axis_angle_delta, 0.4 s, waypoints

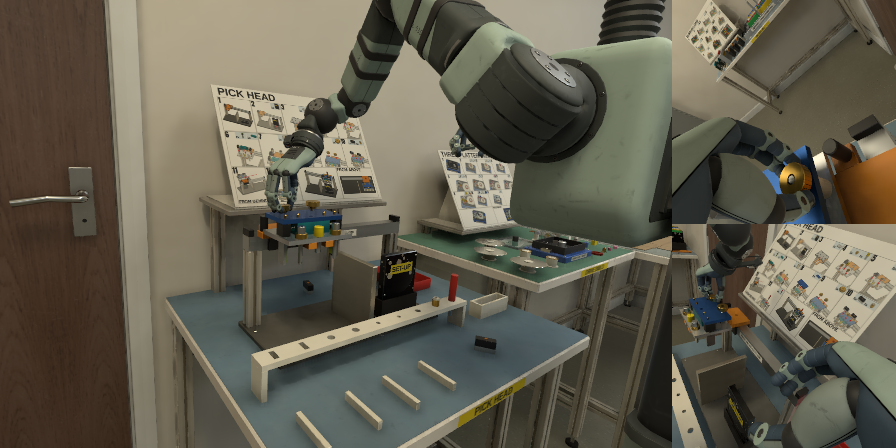R 379 -148 398, -29 50 -82, 87 50 -1, 35, tips 12 15 104, 20 63 105, 5 64 105, -9 34 55. L 478 279 276, 0 0 -100, 35 -94 0, 20, tips 13 -22 104, 20 -55 105, 5 -54 105, -9 -34 51. Base. Camera -170 629 401, 79 -58 -21, -58 -81 5

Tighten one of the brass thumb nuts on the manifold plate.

right position: 0.0 0.0 0.0; rotation: 0.19 -0.97 -0.16 0.2; gripper: 3.6; thumb: 0.0 0.0 0.0; index: 0.0 0.0 0.0; middle: 0.0 0.0 0.0; ring: 0.0 0.0 -0.1
left position: 0.0 0.1 0.1; rotation: -0.01 0.00 -1.00 41.5; gripper: 0.5; thumb: 0.1 -1.5 -0.4; index: -0.1 1.0 -0.3; middle: 0.0 0.8 -0.3; ring: 0.0 0.0 -0.2
base: 0.0 0.0 0.0
